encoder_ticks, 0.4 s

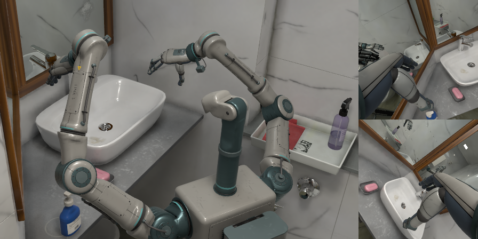R joints 116 39 114 86 -55 -93 27, 542 -61 423, 34 9 -94, 57 77 28, 93, tips 15 -10 122, 21 103 119, 4 105 123, -13 105 119, -28 102 98. L joints 154 49 86 73 -33 -143 115, 456 303 525, 21 -20 -96, -82 -57 -6, 93, tips 15 10 122, 21 -103 119, 4 -105 123, -13 -106 119, -28 -102 98. Torso joints 786. Camera -868 728 1292, 72 -44 -54, -49 -87 5
3372,2496,3349,3027,1423,992,2361,93,15,-10,122,21,103,119,4,105,123,-13,105,119,-28,102,98,3801,2604,3031,2884,1668,416,3352,93,15,10,122,21,-103,119,4,-105,123,-13,-106,119,-28,-102,98,786

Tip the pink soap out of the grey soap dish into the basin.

3140,2325,3399,2959,1355,1016,1967,93,15,-10,122,21,103,119,4,105,123,-13,105,119,-28,101,98,3801,2604,3031,2885,1669,416,3353,93,15,10,122,21,-103,119,4,-105,123,-13,-106,119,-28,-102,98,787
